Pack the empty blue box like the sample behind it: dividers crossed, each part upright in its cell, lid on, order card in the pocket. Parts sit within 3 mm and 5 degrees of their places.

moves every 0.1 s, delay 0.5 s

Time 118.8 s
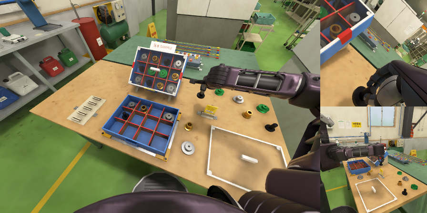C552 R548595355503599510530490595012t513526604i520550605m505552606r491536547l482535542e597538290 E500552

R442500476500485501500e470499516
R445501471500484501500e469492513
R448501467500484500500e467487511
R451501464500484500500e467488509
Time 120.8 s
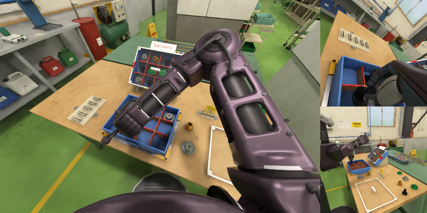C552 R463602310495599509447490584012t513526604i520550605m505552606r491536547l482535542e533529312 E500552

R500500499
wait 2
R500499499
hold
R500504499
R500514499
R501524499e501528506
R500531500e502538507
R500530500e502539505
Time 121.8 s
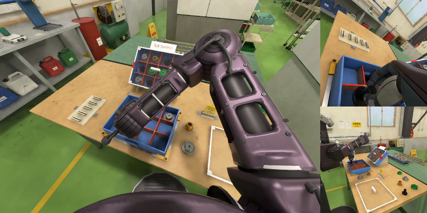C552 R463602309495599508447490584012t513526604i520550605m505552606r491536547l482535542e533530312 E500552

R500523499e501525503
R500515499t500507498i499497499m500495498e500516501
R499510499t500501500i500499500m500499500e502515501
R500507499t500498500i500502500m500502500
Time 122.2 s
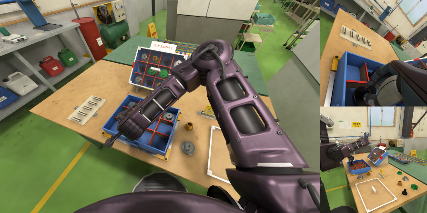C552 R463612310495600508447490584012t513526604i520550605m505552606r491536547l482535542e533539314 E500552

R500503499t500496500i500504500m500504500
Ri500504500m500504500
Rt500498500m500503500
Rt500501500i500503500m500502500r500499503l500499501
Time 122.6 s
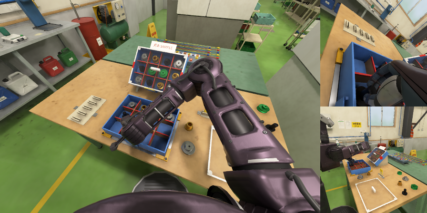C552 R464618310495600508447490584014t513525604i520551605m505552606r491536547l482535542e533548315 E500552

R500498500t500501500m500501499l500498504
R501488500r500497504l500499503
R504477502500501500500t499494500i500506500m500505499r500499504l501499505
R516469508500504500500t499493500i500507500m500506500r500500504e520472500
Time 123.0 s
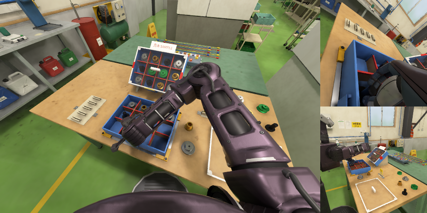C552 R464619309495599509447490584022t513521604i520555605m505557606r491536547l482535542e534549315 E500552

R530468516500507500500l501499503e529459497
R543478523499509500500t500497500r500500502e541464495
R550491526499511500500l500500501e548480494
R553500528499512500500e551494492
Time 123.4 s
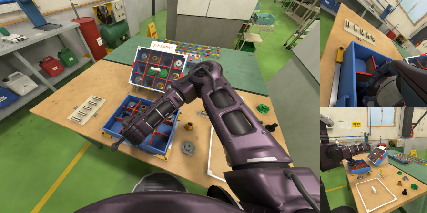C552 R464614310495599509447490584025t513521604i520558605m505559605r492533552l482533546e535546315 E500552

R553502528499512499500e552497490
R553502528499511499500
R553502528499511499500
R554502529499512500500
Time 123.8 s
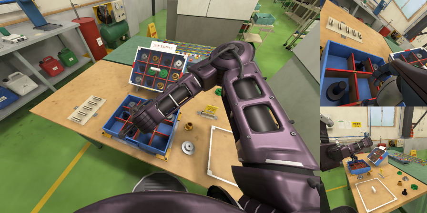C552 R480606318495600508457491590035t512515604i520564605m505563605r492534555l482533549e550534313 E500552

R553502528499512500500
R553502528499512499500
R553502528499511499500
R553502529499512499500
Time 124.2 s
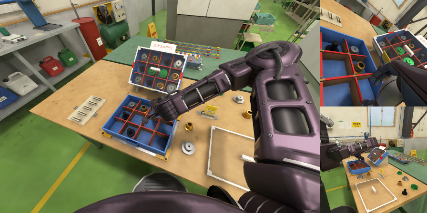C552 R503607331497600507473492596036t512515604i520564605m505563605r492534555l482533550e570534308 E500552

R553502529499512500500
R553502528499512500500e525512480
R553502528499511500500
R553502528499511499500
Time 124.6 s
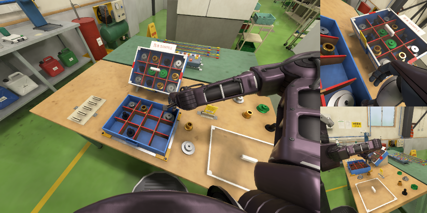C552 R522608341498600506487494599036t512515604i520564605m505563605r492534555l482533550e586536299 E500552

R552502529499512499500
R552502528499512499500
R553502528500512499500
R553501528500511500500
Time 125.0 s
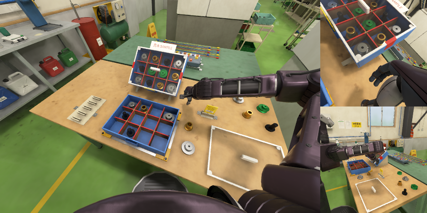C552 R544609352498600504503496600036t512515604i520564605m505563605r492534555l482533550e596539292 E500552

R553501528499512500500
R553501528499512499500
R552502528499512499500
R551503528500511499500
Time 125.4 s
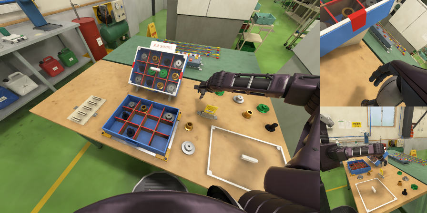C552 R565610364499600503519498598036t512515604i520564605m505563605r492534555l482533550e599541289 E500552

R548504526500510499500
R536507519500508499500
R523509513500506499500
R510507506
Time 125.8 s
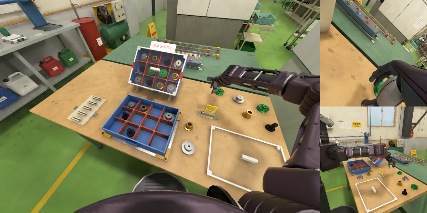C552 R587610375500600501534499594036t512515604i520564605m505563605r492534555l482533550e597544291 E500552

R503503502
R500500499500500500500
hold
hold
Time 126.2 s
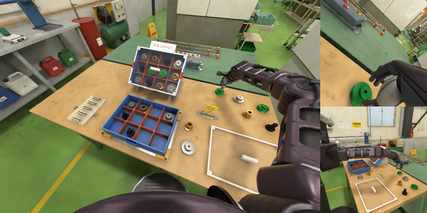C552 R602613383500600500545500589036t512515604i520564605m505563605r492534555l482533550e591550297 E500552

hold
hold
hold
R498498499
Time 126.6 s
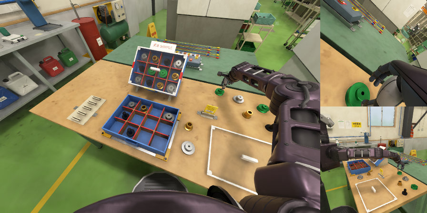C552 R603614384500600500546500589036t512515604i520564605m505563605r492534555l482533550e590551298 E500552

hold
R498498499
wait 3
R499507500
R499514501t500505500i500495500m500495500
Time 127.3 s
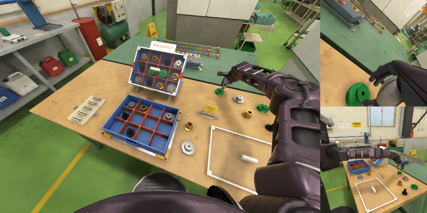C552 R603614384500600500546500589036t512515604i520564605m505563605r492534555l482533550e590551298 E500552

R498518501
R498517500t500505500i500495500m500495500
R499511499t500504500i500495500m500495500
Rt500504500i500495500m500495500
Rt500499500i500495500m500500499
Rt500502500i500499500m500498500
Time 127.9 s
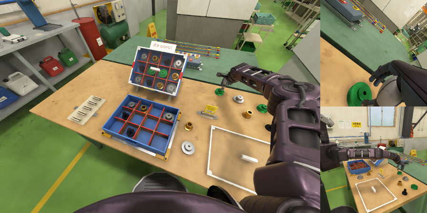C552 R603618384500600500546500589031t512517604i520561605m505561605r492534555l482533550e588554299 E500552

Rt501509498i499498499m500496498r500500499
Rt501515496i499495498m500493498r500500497l500500498
Rt501513497l501500498
Rl501500498
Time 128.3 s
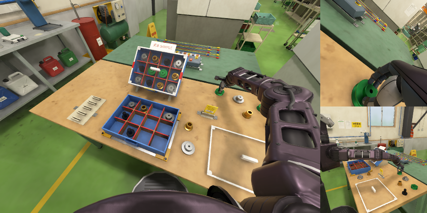C552 R603622384500600500546500589023t513520605i520555606m505557606r492534555l482533550e587556299 E500552

Rr500500498l501501498
R498494498r500500498
R496484496500499500500r500500498l500500498
R486476491500497500500e514477490
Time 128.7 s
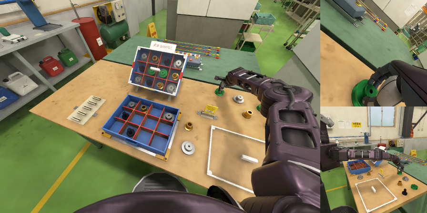C552 R603622384500600500546500589021t513522604i520555605m505556605r492534553l482533549e587556299 E500552

R472473482500494500500r500500498l500500498
R459477475500491500500t501513497m500493498r500500498
R453483470500489500500t501515496i499494498m500492497r500501498
R450488469500488500500t501516495i499493498m499491497l500501499
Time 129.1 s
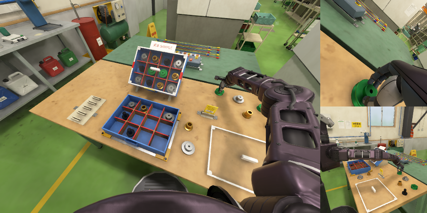C552 R602620384500600500545500589021t513521604i520555605m505556605r492534551l483533546e588555298 E500552

R449491469500488500500t501517495i499492498e511489487
R449491470500488501500r500501499l500501499e507490491
R449492470499488501500e504492494
R448492470499488500500e502495497
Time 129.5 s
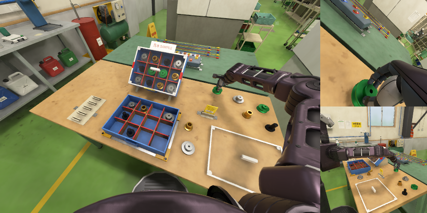C552 R589611376500600500535500594021t513522604i520555605m506556605r492534549l482533544e596545292 E500552

R448491471500488500500e498494501
R447491472500488500500
R448492473499488500500
R447492475499489500500
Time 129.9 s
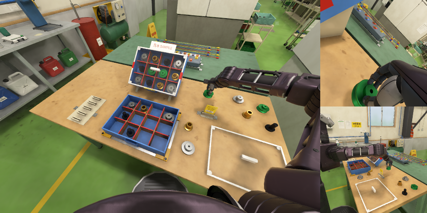C552 R567608363500600500518500598020t513522604i521554605m504556606r492535547l482535543e600541287 E500552

R447492477500489501500e484493515
R446492477500488501500e480491517
R446492478500488500500
R445492479500488500500
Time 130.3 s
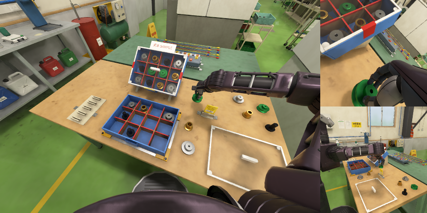C552 R549605354501600500504500600020t513522604i521554605m504556606r492535547l482535543e598539289 E500552

R445492481500488500500
R445492482499488500500e466493521
R444492482499488500500e461492521
R444491483500489500500e460492519
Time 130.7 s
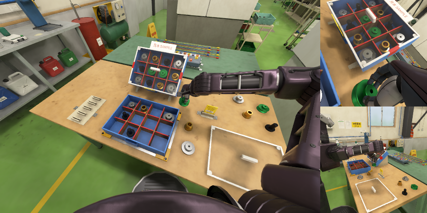C552 R528602345500600500488500599020t513522604i521554605m504556606r492535547l482535543e590536296 E500552

R444492484500489501500e457495517
R444492484500488501500e457495514
R444493484500488501500e456495512
R447497484500489500500
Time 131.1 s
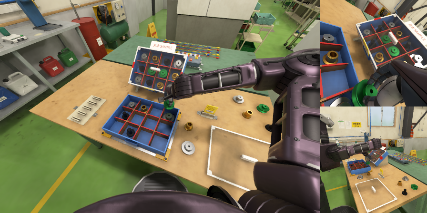C552 R504599337501600500470500595020t513522604i521554605m504556606r492535547l482535543e577534304 E500552

R453505487500491500500
R465513490500493500500
R480518494
R492516497501498501500
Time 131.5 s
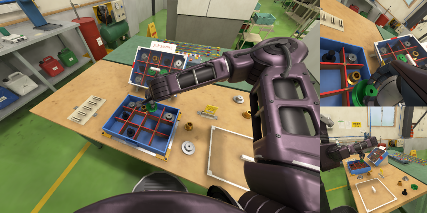C552 R485597332500600500457500590020t513522604i521554605m504556606r492535547l482535543e560531311 E500552

R498509498
hold
hold
hold
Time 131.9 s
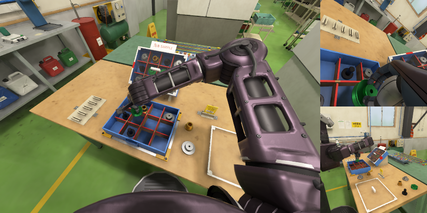C552 R471601328501600500449501586020t513522604i521554605m504556606r492535547l482535543e548535314 E500552

hold
hold
R500500499
hold
hold
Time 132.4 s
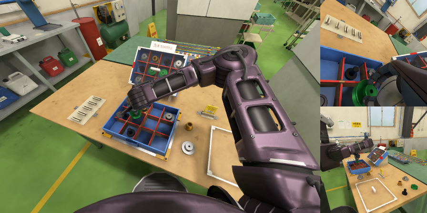C552 R470604328500600500448499585020t513522604i521554605m504556606r492535547l482535543e547537314 E500552

hold
R499509499
R499520499e497512502
R499530499e493518502
R499532499
R500526499
R500519499t500512497i498494499m501493498r500501500
R500513499t500504499i499498499m500497499
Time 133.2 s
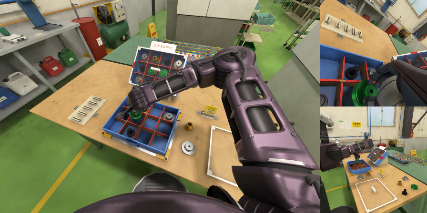C552 R470607328500600500448500585020t513522604i521554605m504556606r492535547l482535543e546540314 E500552

R499509499t500499500i500501500m500501500r500499500
R499505499t500497500i501503500m499503500r500499500
Rt500496500i501504500m500505500
hold
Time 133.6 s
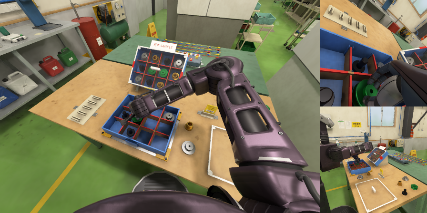C552 R470617328500600500448500585021t513522604i520555605m505556606r492535547l482535543e545546315 E500552

Ri500502500m500503500
hold
R500494500
R502484500
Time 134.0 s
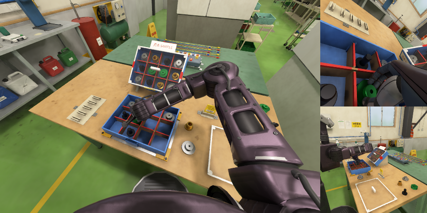C552 R470620328500600500448499585027t512519604i521558605m504559606r492535547l482535543e545549315 E500552

R513476502t500496500i500506500m500505500r500499502l500499502
R529473504i499506500m501504500r500499505l500499504e531475495
R544476507501500500500e544475491
R553484509
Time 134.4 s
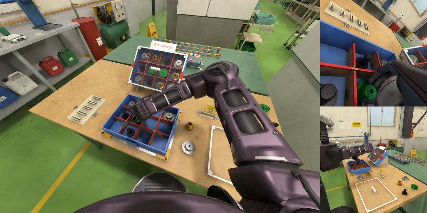C552 R470619328500600500448499585031t512517604i521559605m504562606r492535547l482535543e545548315 E500552

R555491510501500500500r500500502l500500501
R556494510501500500500r500500503l501499503
R556495509502500499500e553492475
R556495509e548491472
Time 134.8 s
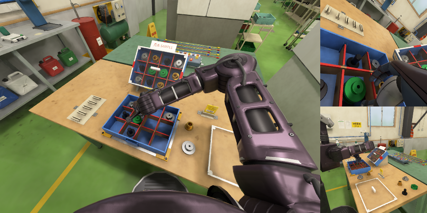C552 R481610330499600501448499585039t512514604i520565605m505566606r492534552l482534546e556540313 E500552

R556495509501500500500l500500501e546492468
R556495509501500500500
R557494508e544501461
R556494507502501500500e540507460
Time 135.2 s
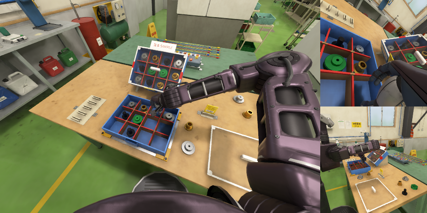C552 R506607334499600504448497585040t512513604i520565605m505566606r492534555l482533549e577538305 E500552

R556494505e538512457
R556494505e533513457
R557494504501500499500e528514458
R557495503502500499500
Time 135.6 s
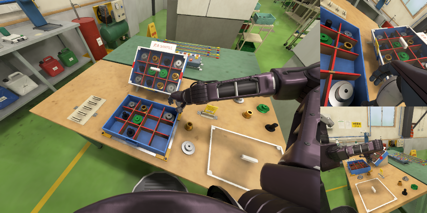C552 R528605338499600505448495585040t512513604i520565605m505566606r492534555l482533550e595536291 E500552

R558495501e519513461
R557495500502500500500
R557494499
R557494499
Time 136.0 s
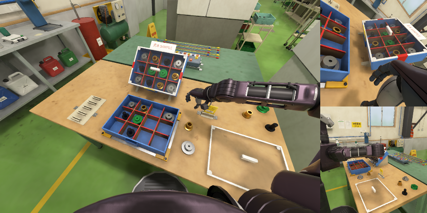C552 R551603340499600507449494586040t512513604i520565605m505566606r492534555l482533550e608541275 E500552

R557495498501500499500
R556495497502500499500
R556495496
R557494495
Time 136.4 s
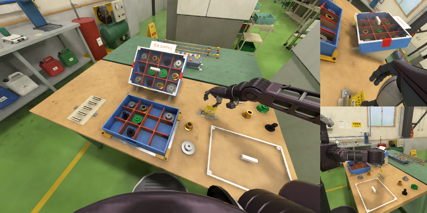C552 R571601340498600509449492586040t512513604i520565605m505566606r492534555l482533550e615546260 E500552

R557495495501499500500
R557496496502500500500
R553502497
R546512497501500499500
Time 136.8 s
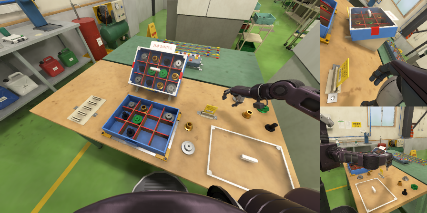C552 R594600339498599511449490586040t512513604i520565605m505566606r492534555l482533550e617549251 E500552

R534522498
R521530498
R510532499
R503529499
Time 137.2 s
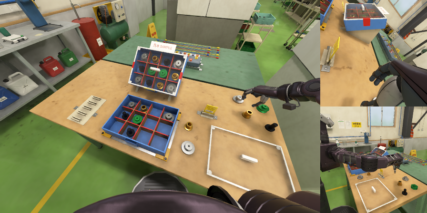C552 R616599337498599512449488585040t512513604i520565605m505566606r492534555l482533550e617549249 E500552

R500520500
R499510499
hold
hold
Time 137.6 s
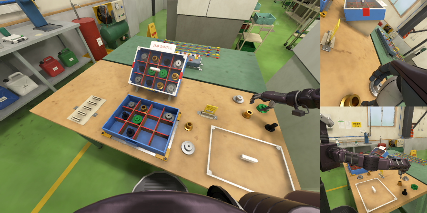C552 R627611337498599513449488585040t512513604i520565605m505566606r492534555l482533550e616551254 E500552

R499499500
hold
hold
hold
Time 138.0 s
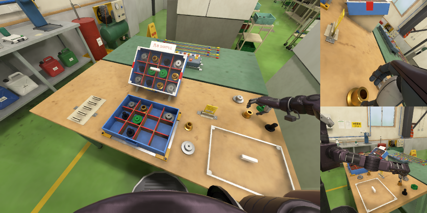C552 R627615337498599513449488585040t512513604i520565605m505566606r492534555l482533550e616552256 E500552

hold
R498498500
R497498500
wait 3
R500507500
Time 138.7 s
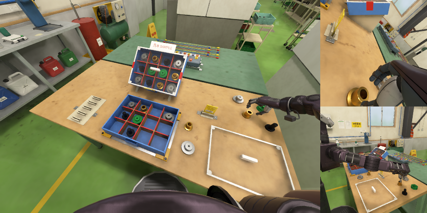C552 R627615337498599513449488585040t512513604i520565605m505566606r492534555l482533550e616552256 E500552

R500515501t500505500i500495500m500494500
R499519501
R499517500501500500500t500505500i500495500m500494500
R499510499t500504500i500495500m500494500
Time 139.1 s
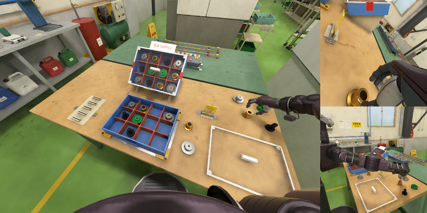C552 R627615337498599513449488585040t512513604i520565605m505566606r492534555l482533550e616552255 E500552

Rt500504500i500495500m500494500
R498500500t500499500i500497500m500499499
Rt501507498m500496498
Rt502515497i499495499m500493497r500500498l500500498
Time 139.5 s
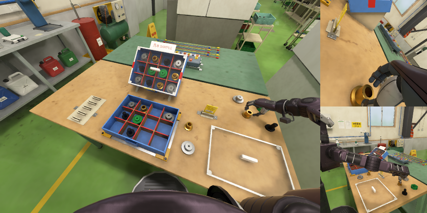C552 R627621337498599513449488585030t512517604i520560605m505560606r492534555l482533550e615554258 E500552

Rt502520495i499493498m500491497
R499499499r500500497l501500498
Ri499491497m500489496l501500498
Rr499500498
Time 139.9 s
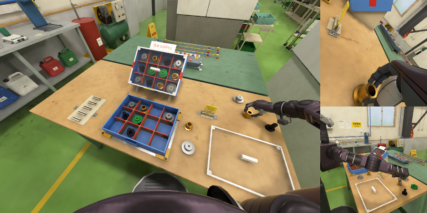C552 R627622337498599514449487585027t512518604i520558606m505558605r492534555l482533550e615555258 E500552

Rr499500498l500500498
R499497500
R498489499500499500500r500500498l500500498
R494478498500497500500
R483470496500492500500m499490497r500501498l500501498
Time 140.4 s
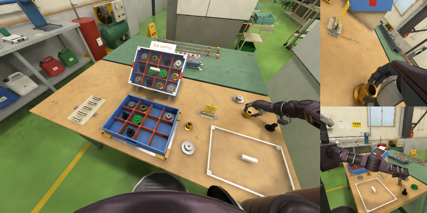C552 R627622337498599514449487585025t513520604i520557605m506558605r492534552l483533547e615555258 E500552

R472469493500486500500
R465476492500482500500
R462486491500480500500
R461492491500479500500r500501499l500501499
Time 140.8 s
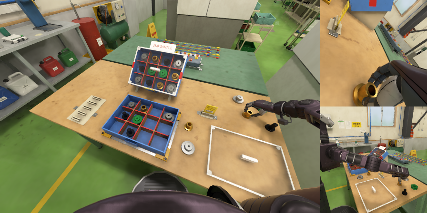C552 R626619337498599513448488584025t513520604i521557605m506557605r492534550l482533545e616553257 E500552

R461495490500479500500
R462496490500480500500
R462497491500480501500
R462497491499480501500
